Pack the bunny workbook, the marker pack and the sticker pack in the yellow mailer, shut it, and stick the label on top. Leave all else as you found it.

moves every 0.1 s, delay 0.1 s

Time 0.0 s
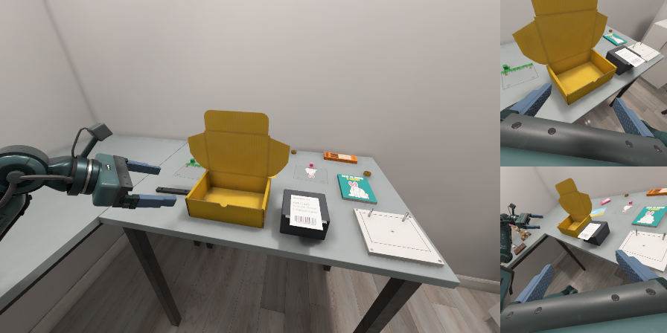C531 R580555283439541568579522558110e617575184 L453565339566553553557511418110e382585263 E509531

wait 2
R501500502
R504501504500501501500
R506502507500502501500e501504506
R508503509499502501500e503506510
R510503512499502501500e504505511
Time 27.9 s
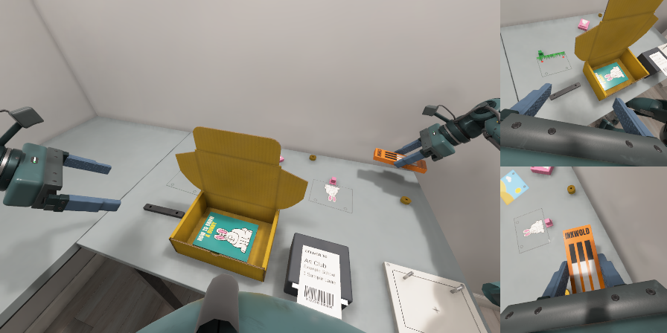C541 R618598369454585526548500588050e620554286 L432571317557571541558500419110e375573234 E493541

R500500500500500500497 B507534442
R500500500500500500497 B507535441
R499500500500500500497 B507534441
R500500500500500500497 B507533442
R501500500500500500497 B507531446
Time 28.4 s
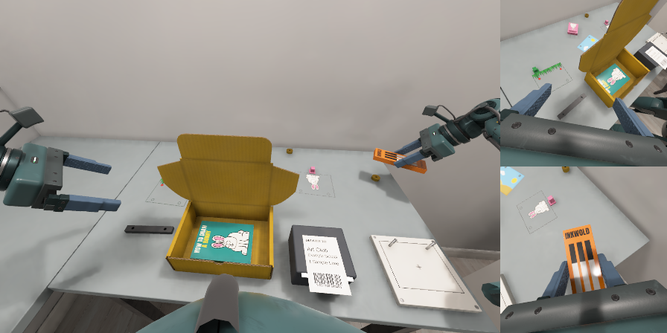C541 R618598369454585526548500588050e620554286 L432571317557571541558500419110e375573234 E493541

B506528452
B504524458
B503519466
B502514477
B502508486
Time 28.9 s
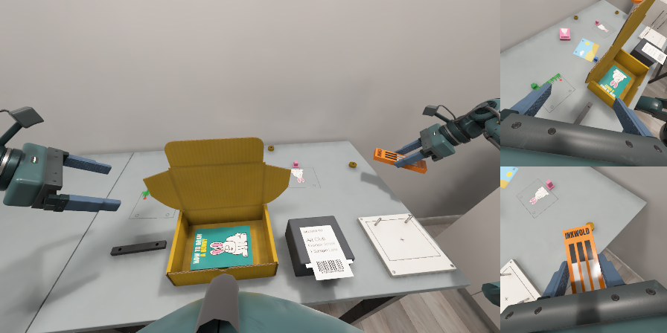C541 R618598369454585526548500588050e620554285 L432571317557571541558500419110e374573236 E493541

hold
hold
hold
hold
hold
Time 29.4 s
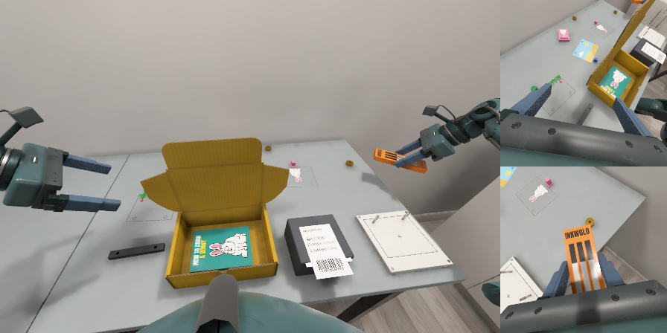C541 R618599369454585526548500588050e620554284 L432571317557571541558500419110e374573237 E493541

hold
R489500492500498500500
R475499484500497500500
R466499477500495500497
R459500473500494500497
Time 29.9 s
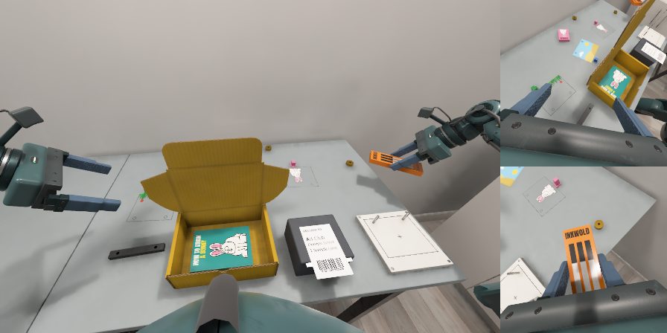C541 R611599365453585524545500589050e623554279 L432571317557571541558500419110e374573237 E493541

R456500471500494500497
R455499471500493501497
R456499471500493501497
R456500471499494500500
R456500471499494500497
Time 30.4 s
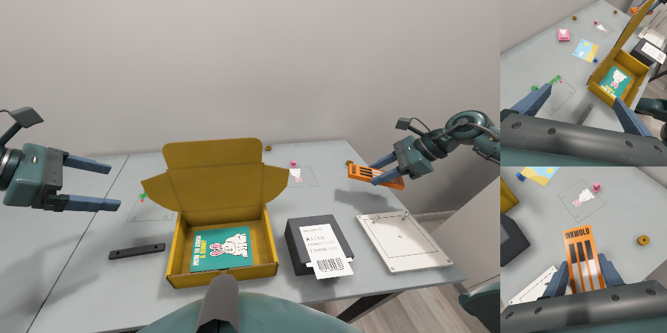C541 R587599349451585519535499594050e630550266 L432571317557571541558500419110e374573237 E493541

R456500471500493501497
R457500472500493501497
R457500471500494500500
R457500471500494500500
R456500471500493500497
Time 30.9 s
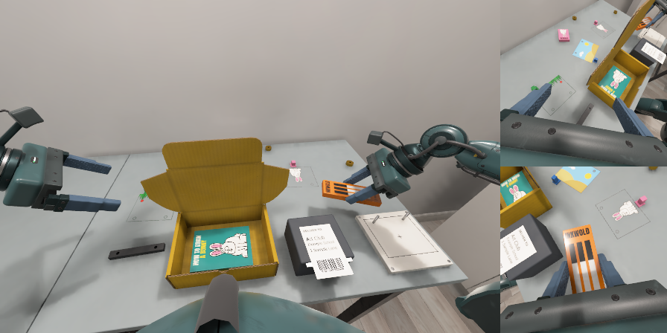C541 R563599333449585513523499597050e631548262 L432571317557571541558500419110e374573237 E493541

R457500472499494501500
R456500472499494501500
R456500473500494500500
R455500475500493500500e488518522
R454499478500493500500
